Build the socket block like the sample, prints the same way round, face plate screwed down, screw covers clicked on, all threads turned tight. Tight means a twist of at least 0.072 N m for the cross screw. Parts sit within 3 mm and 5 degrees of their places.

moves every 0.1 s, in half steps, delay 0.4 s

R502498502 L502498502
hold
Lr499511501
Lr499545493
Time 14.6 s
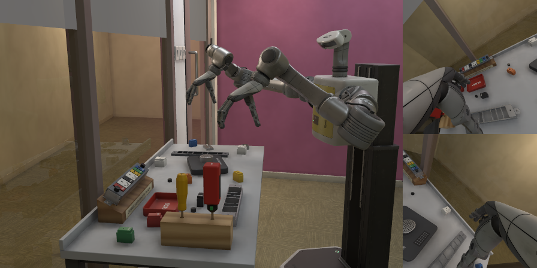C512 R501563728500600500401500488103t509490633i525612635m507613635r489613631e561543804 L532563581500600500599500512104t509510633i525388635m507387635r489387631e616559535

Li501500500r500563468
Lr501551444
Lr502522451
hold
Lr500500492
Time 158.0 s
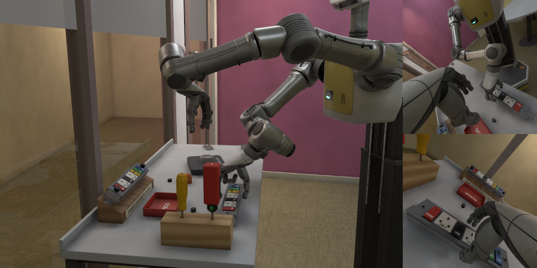C512 R524618565500600499402500519065t512510634i526591635m507592636r489543571e555572650 L498559552500600501449501414054t513484634i525414635m507415636r489456571e564495521

hold
hold
Ri500501500
Rt499496500i498506501m499490498
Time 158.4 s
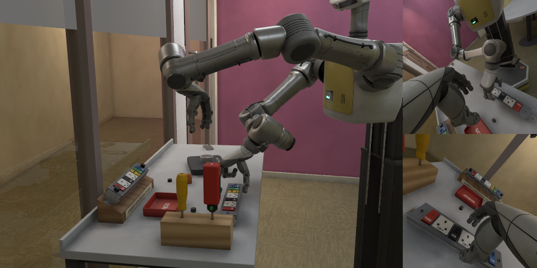C512 R524615565500600500402500519065t512510634i526591635m507592636r489543571e555571649 L498559552500600501449501414054t513484634i525414635m507415636r489456571e564495521

Rt498489501i495511501m498471482
Rt498484500i494517500m499461462
Rt498485498i494511499m501470451
Ri496508498
Ri497503499
Rt500499500m500499496
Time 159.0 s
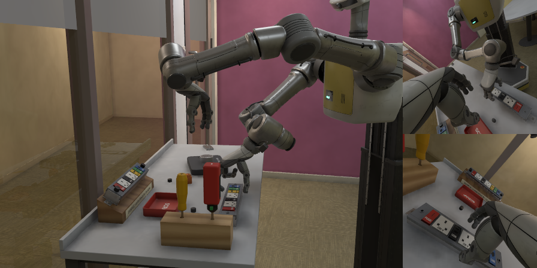C512 R524615565500600500402500519067t511505635i523598636m506577630r489543571e555571649 L498559552500600501449501414054t513484634i525414635m507415636r489456571e564495521

hold
hold
R486484520510500499500t501506501i500497501 L498498502500490500500
R468470542522498496500t501509501i500494501e466456506 L492498501500478500500
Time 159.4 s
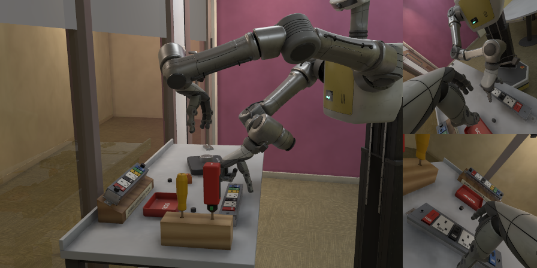C512 R524615565500600500402500519073t509490633i517612634m507547582r489543571e555571649 L498559552500600501449501414054t513484634i525414635m507415636r489456571e564495521

R452466563520496496500t502511500i500491501e443434534 L486498499500466500500
R444468580514494499500t502510500i500491500e442442562 L482498500500458500500
R442480595506494499500t502509499i500491500e456470583 L480496500498452502500
R444490600502494498500t502509495i500490497e470490594 L480496500498450502500
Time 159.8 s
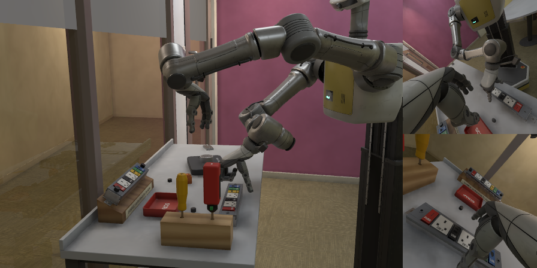C512 R523614566501600502402500519071t509492633i516611635m506547580r489543571e554570649 L497559552500600501451501413054t513484634i525414635m507415636r489456571e564495521

R446496602500494498500t502510492i500490494e476494597 L480496498500448502500
R446498602500494500500t503510490i500490491e482492596 L477496496500448502500
R446500602500494500500t502510493i500491491e488490596 L479496496500452502500
R449498604500494500500t502509496i501491494e494488595 L482498498500458502500
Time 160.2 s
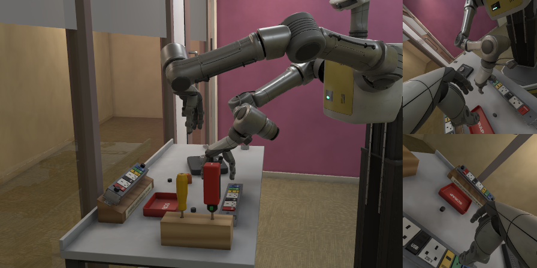C512 R512609582502599513401500515051t511505634i516599636m506547580r489543571e543560661 L493560551501600500479500402054t513484634i525414635m507415636r489456571e567494517

R455498605500494500500t501507499i501491498e498486597 L488498499500468502500
R459498607500494500500i501490500e504484596 L492496501500476502500
R461500611500494500500e510484595
R465498610500494500500t500503500i500495500e514480595 L500498502500496500500
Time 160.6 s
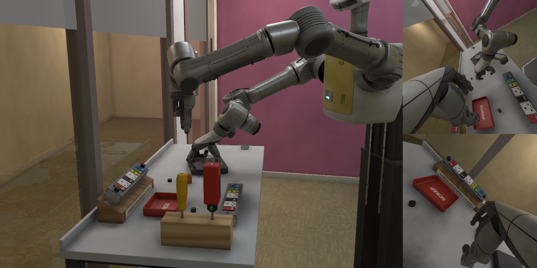C512 R500609603502599513401500511030t514519623i516584626m506547580r489543571e540559683 L488559550500600500515500401054t513484634i525414635m507415636r489456571e571491512

R471498610500494500500t501504500i501496500
R475498611500494500500
R478498613500494500500t501505500i500498500
R484498614500494500500t500502499i500497499e533474587
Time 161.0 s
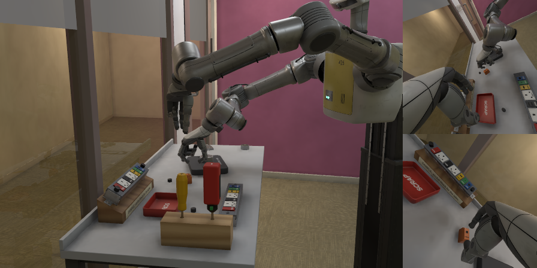C512 R490609626501599513400500506018t516526622i518573624m506547580r489543571e540555704 L485559550500600500533500406054t513484634i525414635m507415636r489456571e573489511

R488500614500494500500t500505499i500494498m500501498r500501498e537470585
R492500613500492500500t500501500i500499500m500501500r500501500e543470582
R498502615500492500500t500501500i500502500r500500501e549472579
R502504614500494500500e552474575
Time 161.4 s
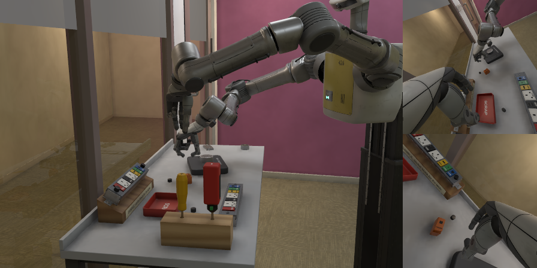C512 R485609649501599513400500501011t516530622i518569624m507546580r489543571e546552725 L485559550500600500533500406054t513484634i525414635m507415636r489456571e573489511

R508506614500494500500e553474569
R514508613500494500500e555468565
R518508613500494500500e559464562
R522508612500494500500e558462556 L504498500
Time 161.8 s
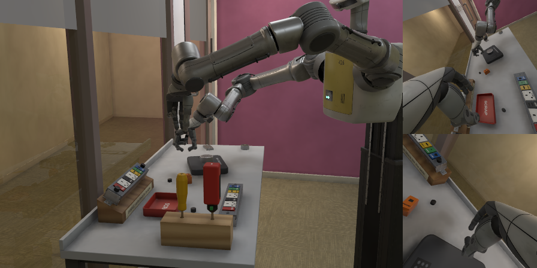C512 R482609674500599514400500496008t517533622i518567624m507547580r489544571e556545743 L485559550500600500533500406054t513484634i525414635m507415636r489456571e573489511

R526508610500494500500
R528510610500494500500
R531510607500494500500
R535510607500494500500
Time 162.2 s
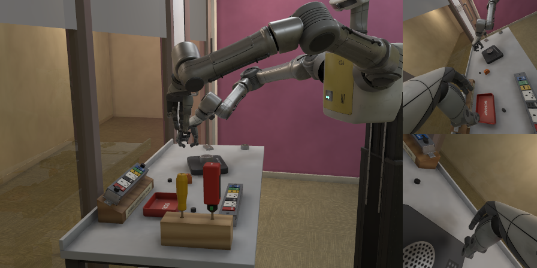C512 R485611698499599514400500491009t517533622i518569623m507547580r489543572e568538758 L485559550500600500533500406054t513484634i525414635m507415636r489456571e573489511

R539510607500494500500
R543510606500494500500
R547512604500494500500
R549514601500494500500
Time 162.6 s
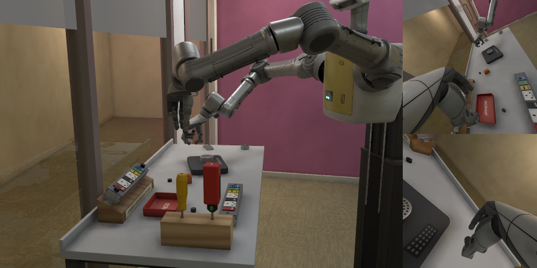C512 R490613721499599514401500486009t517533622i518569623m507547580r489543572e582529769 L485559550500600500533500406054t513484634i525414635m507415636r489456571e573490511

R550514597500496500500
R550514591500496500500
R542512574500496500500
R532508555
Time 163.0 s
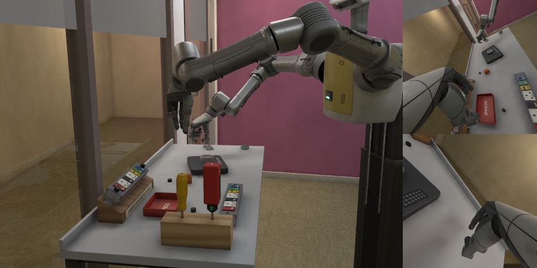C512 R499616744498599513402500481009t517533622i518569623m507547580r489543572e594521775 L485559550500600500533500406054t513484634i525414635m507415636r489456571e573490511

R519504528500498500500
hold
hold
hold
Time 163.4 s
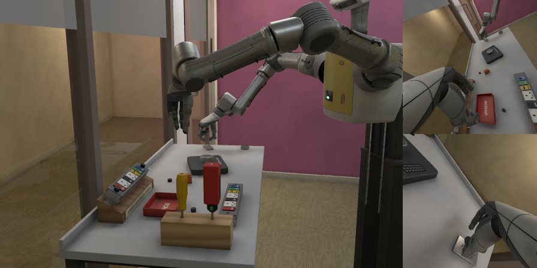C512 R508619763497599513402500478009t517533622i518569623m507547580r489543572e603516777 L485559550500600500533500406054t513484634i525414635m507415636r489456571e573490511

hold
hold
R506498497
hold
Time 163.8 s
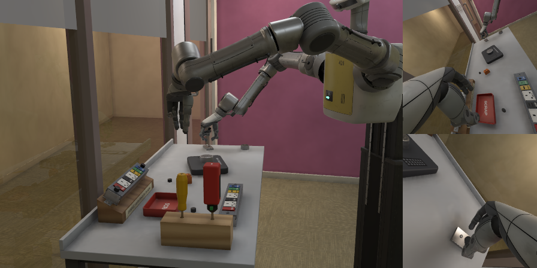C512 R510620767497599513403500477009t517533622i518569623m507547580r489543572e604516778 L485559550500600500533500406054t513484634i525414635m507415636r489456571e573490511

R504496498
hold
hold
R504498498
hold
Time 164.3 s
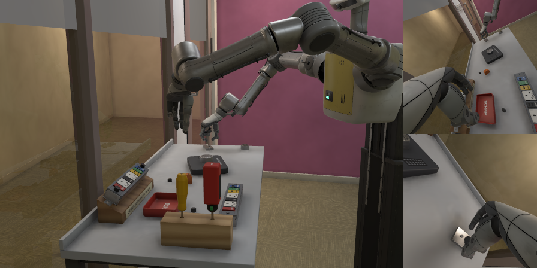C512 R510620766498599513403501477009t517533622i518569623m507547580r489543572e604516778 L485559550500600500533500406054t513484634i525414635m507415636r489456571e573490511

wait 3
R500514498500500502500
R498530498
R500534498502500502500
R502524500
R504516498
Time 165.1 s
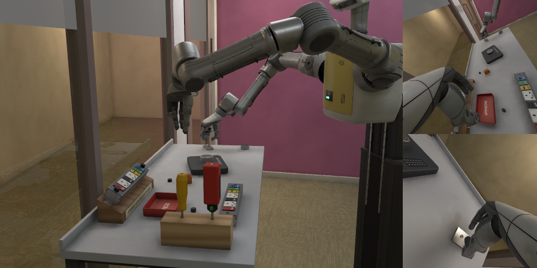C512 R510620766497599513403500477009t517533622i518569623m507547580r489543572e604515778 L485559550500600500533500406054t513484634i525414635m507415636r489456571e573490511

R504508498
hold
R502500498
hold
